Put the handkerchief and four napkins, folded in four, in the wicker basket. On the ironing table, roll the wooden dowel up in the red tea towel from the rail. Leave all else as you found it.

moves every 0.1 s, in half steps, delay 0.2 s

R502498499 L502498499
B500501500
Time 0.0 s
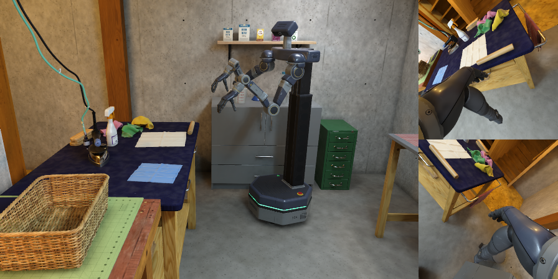C518 R521611897500600500405500470096t515488623i521606624m504606625r487607622l472604602e567603967 L529627797500600500595500530096t515512623i521394624m504394625r487393622l472396602e609628814

B502504499
B504508498
R503500496 B505512498
B506516498
B508519497
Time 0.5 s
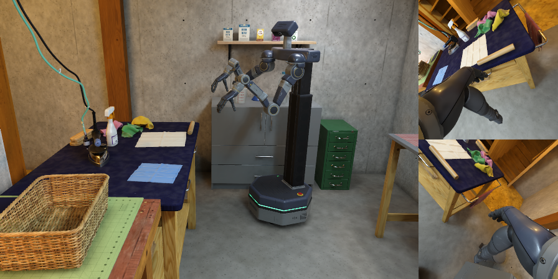C518 R520611895500600500404500470096t515488623i521606624m504606625r487607622l472604602e567603964 L528626794500600500596500530096t515512623i521394624m504394625r487393622l472396602e608628811

B510523495
B512526495
B513530495
B514533494
L504500498 B516537493
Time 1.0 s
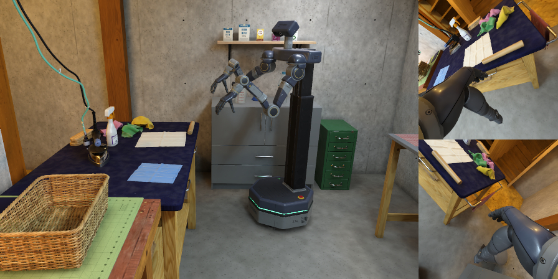C518 R519611882500600500404500472096t515488623i521606624m504606625r487607622l472604602e566603951 L525626781500600500596500528096t515512623i521394624m504394625r487393622l472396602e605628797

B518540492
B519543492
B520546492
B521548491
B522551490
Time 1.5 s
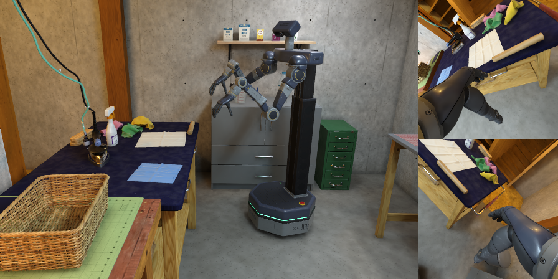C518 R516611861500600500403500475096t515488623i521606624m504606625r487607622l472604602e566603928 L519626760500600500597500525096t515512623i521394624m504394625r487393622l472396602e600628773

B523553490
B524556490
B525558489
B526560489
B527561489
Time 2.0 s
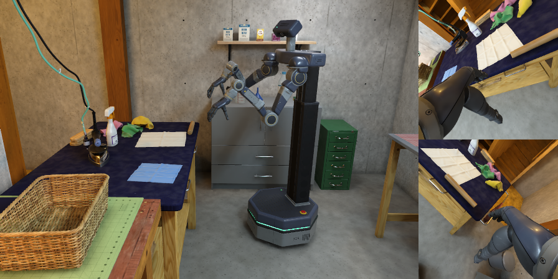C518 R512611834500600500402500479096t515488623i521606624m504606625r487607622l472604602e564603899 L511626733500600500598500521096t515512623i521394624m504394625r487393622l472396602e592628743

B528562489
B529564488
B529565488
B529566487
B529566488
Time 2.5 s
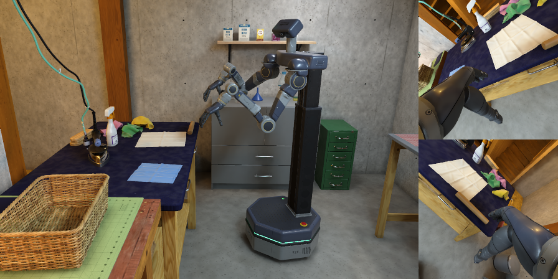C518 R506611805500600500401500483096t515488623i521606624m504606625r487607622l472604602e561603871 L501626704500600500598500517096t515512623i521394624m504394625r487393622l472396602e583628714

B529567488
B529567488
B530567487
B530567487
B529567487
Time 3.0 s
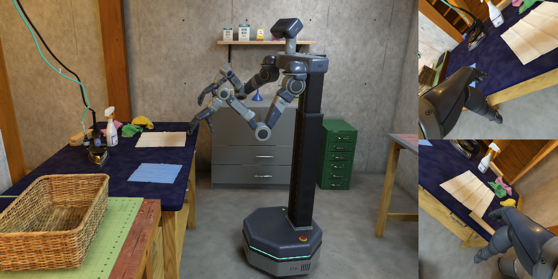C518 R497611768500600500401500488096t515488623i521606624m504606625r487607622l472604602e554603828 L486626667500600500599500512096t515512623i521394624m504394625r487393622l472396602e568628670

B529566488
B529565488
B528564488
B527562488
B527561489
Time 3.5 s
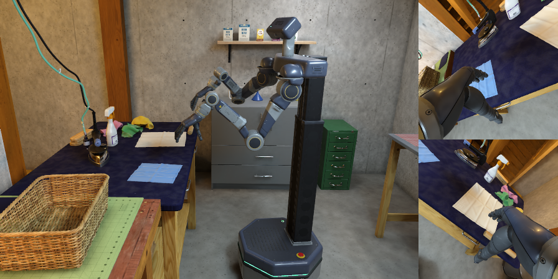C518 R486611735500600500400500493096t515488623i521606624m504606625r487607622l472604602e547603793 L471627635500600500600500507096t515512623i521394624m504394625r487393622l472396602e553628634

R503498501 B526559489
B525557490
B524555490
B523553490
B522551490
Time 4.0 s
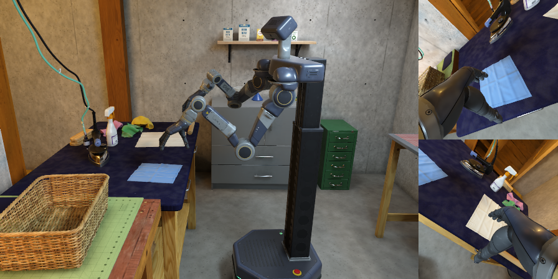C518 R477611709500600500400500497096t515488623i521606624m504606625r487607622l472604602e541603767 L458627610500600500600500503096t515512623i521394624m504394625r487393622l472396602e541628608

B521548491
B520545492
B518542492
B517539493
B516536493
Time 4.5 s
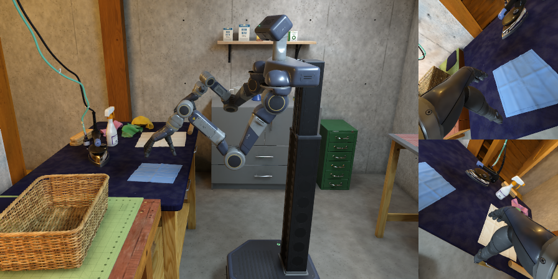C518 R467611684500600500400500501096t515488623i521606624m504606625r487607622l472604602e532603737 L443627585500600500600500499096t515512623i521394624m504394625r487393622l472396602e525628578

B514533494
B512529495
B511526495
B510522496
B508518497
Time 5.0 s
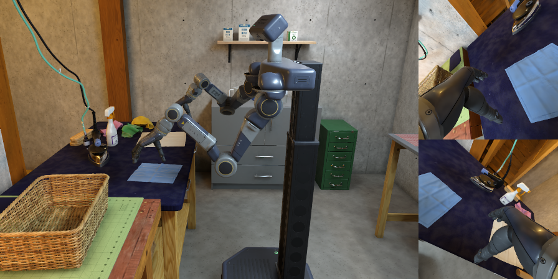C518 R460611669500600500400500503096t515488623i521606624m504606625r487607622l472604602e527603720 L435627571500600500600500497096t515512623i521394624m504394625r487393622l472396602e516628562

B506515497
B505511497
B503507499
hold
hold
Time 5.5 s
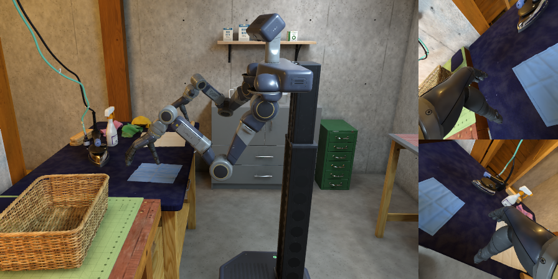C518 R457610663500600500400500504096t515488623i521606624m504606625r487607622l472604602e524603714 L431627565500600500600500496096t515512623i521394624m504394625r487393622l472396602e512628555

hold
hold
hold
hold
hold
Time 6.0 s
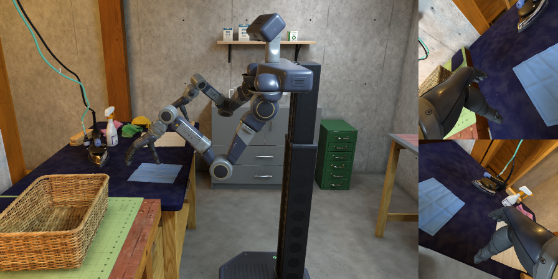C518 R457611663500600500400500504096t515488623i521606624m504606625r487607622l472604602e524603713 L431626565500600500600500496096t515512623i521394624m504394625r487393622l472396602e512628555

hold
R480520481500496500500t500501501i500499501m500498500r500498500l500499501 L492510520500508500500t500499500i500501500m500502500r500502500l500501501
R455542462500492500500t500506502i500497501r500495500l500496502 L481520538500514500500t500493502i500503501r500506500l500504502
R447548455500490500500t500526505i500487504m500492501r500495500 L475526544500516500500t500473505i500513504m500508501
R449546456501490502500t500506501i500494501m500495500r500495500l500498501 L476524541500518500500t500494501i500506501m500505500r500505500l500502501
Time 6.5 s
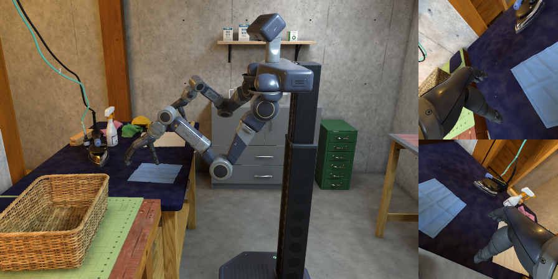C518 R452615659501600500400501501096t515490624i521604625m504605625r488604622l472603603e521604711 L429629569500600500600500491096t515510624i521396625m504395625r487396622l472397603e512628555

R453544459501492502500m500496500r500496500 L479522539501518502500i500504500m500505500r500503500
R456540461501492502500t500496499i500502499m500500499r500495500l500497502 L483520537501516502500t500503500i500499500m500501500r500504500l500503502
R459538462499490503500t501520501i499491501m500494500r500496500l500496502e476500478 L484520535501516502500t501477500i499512501m500507500r500504500l500504502
R461538466498490501500t500502499i500497499m500495500r500495500l500499501 L483520533501518502500t500499499i500502499m500504500r500505500l500501501
R463534471500492500500t500499498m500495500r500496500l500498501 L483518529500518500500t500506498i500499499m500504500r500505500l500502501
